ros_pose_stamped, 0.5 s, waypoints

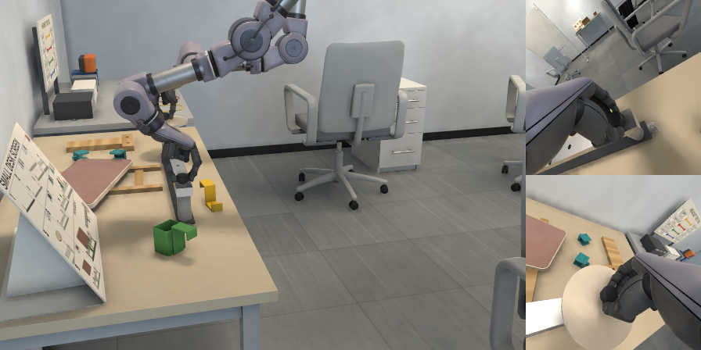R 482 -264 896, 1 1 -100, 82 -58 0, 23, tips 15 27 124, 22 67 125, 5 63 124, -12 43 56, -28 41 51. L 443 276 868, -1 0 -100, 98 20 -1, 24, tips 15 -27 124, 22 -67 126, 5 -65 125, -12 -43 56, -28 -40 51. Base. Camera 451 1587 1336, -15 -93 -34, -99 16 -1
right_pose: {position: {x: 0.4820, y: -0.2640, z: 0.8959}, orientation: {x: -0.888, y: -0.460, z: -0.005, w: 0.003}}
right_gripper: {position: 0.0231}
right_thumb: {thumb_x: 0.0147, thumb_y: 0.0268, thumb_z: 0.1242}
right_index: {index_x: 0.0223, index_y: 0.0669, index_z: 0.1250}
right_middle: {middle_x: 0.0050, middle_y: 0.0628, middle_z: 0.1242}
right_ring: {ring_x: -0.0118, ring_y: 0.0426, ring_z: 0.0556}
right_little: {little_x: -0.0278, little_y: 0.0406, little_z: 0.0510}
left_pose: {position: {x: 0.4430, y: 0.2763, z: 0.8681}, orientation: {x: -0.632, y: -0.775, z: 0.001, w: 0.003}}
left_gripper: {position: 0.0239}
left_thumb: {thumb_x: 0.0153, thumb_y: -0.0269, thumb_z: 0.1240}
left_index: {index_x: 0.0222, index_y: -0.0669, index_z: 0.1255}
left_middle: {middle_x: 0.0050, middle_y: -0.0647, middle_z: 0.1252}
left_ring: {ring_x: -0.0118, ring_y: -0.0429, ring_z: 0.0558}
left_little: {little_x: -0.0278, little_y: -0.0402, little_z: 0.0509}
base: {forward: 0.0000, left: 0.0000, turn_left: 0.000}

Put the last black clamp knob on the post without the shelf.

right_pose: {position: {x: 0.4832, y: -0.2640, z: 0.8953}, orientation: {x: -0.833, y: -0.553, z: -0.005, w: 0.003}}
right_gripper: {position: 0.0271}
right_thumb: {thumb_x: 0.0146, thumb_y: 0.0256, thumb_z: 0.1242}
right_index: {index_x: 0.0224, index_y: 0.0691, index_z: 0.1252}
right_middle: {middle_x: 0.0050, middle_y: 0.0653, middle_z: 0.1245}
right_ring: {ring_x: -0.0115, ring_y: 0.0418, ring_z: 0.0563}
right_little: {little_x: -0.0277, little_y: 0.0407, little_z: 0.0510}
left_pose: {position: {x: 0.4420, y: 0.2775, z: 0.8672}, orientation: {x: -0.530, y: -0.848, z: -0.001, w: 0.005}}
left_gripper: {position: 0.0282}
left_thumb: {thumb_x: 0.0150, thumb_y: -0.0243, thumb_z: 0.1238}
left_index: {index_x: 0.0224, index_y: -0.0693, index_z: 0.1257}
left_middle: {middle_x: 0.0050, middle_y: -0.0670, middle_z: 0.1254}
left_ring: {ring_x: -0.0117, ring_y: -0.0430, ring_z: 0.0558}
left_little: {little_x: -0.0276, little_y: -0.0403, little_z: 0.0509}
